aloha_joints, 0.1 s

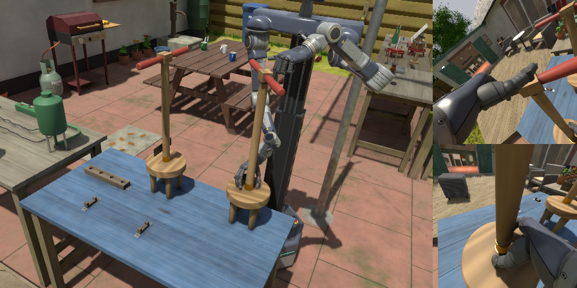R joints -48 23 20 49 -63 -50 127, 563 -8 925, 48 26 -84, 57 -82 7, 64, tips 21 12 125, 23 91 126, 8 90 124, -10 41 65, -21 40 58. L joints 30 92 -57 80 77 -69 9, 600 50 1447, 24 -20 -95, -73 61 -31, 0, tips 108 -46 67, 21 -51 124, 5 -40 64, -10 -38 59, -21 -38 55. Torso joints 825. Base. Camera 1722 293 1827, -80 -33 -51, -42 91 7
[0.518, 1.601, -0.987, 1.402, 1.345, -1.203, 0.155, 0.00, 0.108, -0.046, 0.067, 0.021, -0.051, 0.124, 0.005, -0.040, 0.064, -0.010, -0.038, 0.059, -0.021, -0.038, 0.055, -0.839, 0.402, 0.353, 0.854, -1.100, -0.871, 2.212, 0.66, 0.021, 0.012, 0.125, 0.023, 0.091, 0.126, 0.008, 0.090, 0.124, -0.010, 0.041, 0.065, -0.021, 0.040, 0.058, 0.825, 0.000, 0.000, 0.000]

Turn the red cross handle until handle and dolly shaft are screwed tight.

[0.379, 1.630, -1.040, 1.295, 1.291, -1.154, 0.197, 0.01, 0.108, -0.046, 0.068, 0.021, -0.053, 0.125, 0.005, -0.040, 0.064, -0.010, -0.038, 0.059, -0.021, -0.038, 0.055, -0.831, 0.411, 0.348, 0.808, -1.121, -0.861, 2.238, 0.77, 0.015, 0.003, 0.125, 0.023, 0.091, 0.126, 0.007, 0.092, 0.125, -0.010, 0.041, 0.065, -0.021, 0.040, 0.059, 0.827, 0.000, 0.000, 0.000]
